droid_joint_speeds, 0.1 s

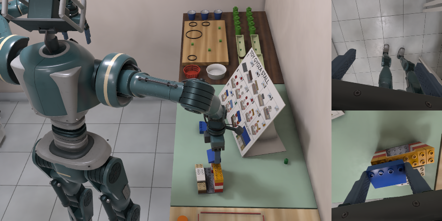R joints 48 115 -98 118 -98 42 71, 162 -524 120, 0 -1 -100, -91 -41 1, 62. L joints 101 51 -89 109 100 -97 59, 429 213 353, 0 0 -100, 0 -100 0, 110. Torso joints 507. Base. Camera -856 -801 1257, 69 32 -65, 37 -93 -6

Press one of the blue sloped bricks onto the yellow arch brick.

[0.01, -0.04, 0.00, -0.06, 0.07, 0.00, -0.03, 0.52, 0.00, -0.02, 0.00, -0.02, 0.00, 0.00, 0.00, 0.00, 0.000, 0.000, 0.000, 0.00]
